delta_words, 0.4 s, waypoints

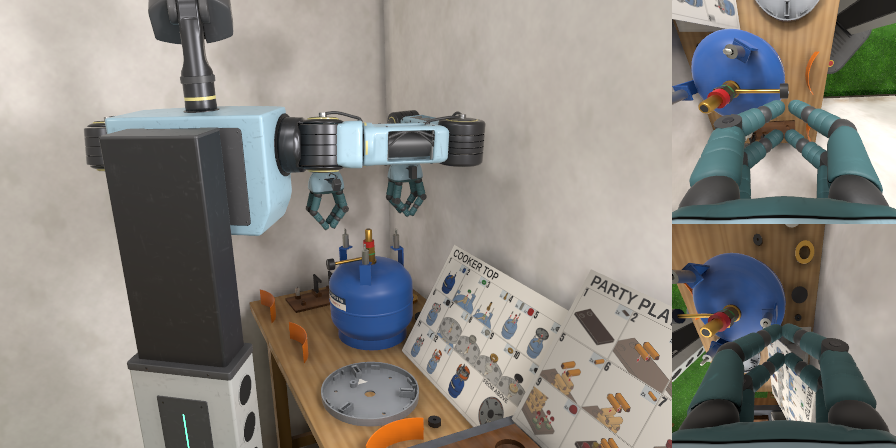R 159 430 1417, 0 100 0, 94 0 33, 0, tips 18 -8 130, 19 5 130, -19 7 130, -19 -6 130. L -43 432 1349, 0 100 0, -94 -1 -33, 3, tips 19 12 130, 19 -7 129, -19 -8 128, -19 9 129. Base. Camera 1466, -2 31 95, 100 5 0

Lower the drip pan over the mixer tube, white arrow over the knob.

R right 0t500502499i500496499m500497499r500503499 L right 0 close 3t500496498i500506497m500506497r500494497 B500500500
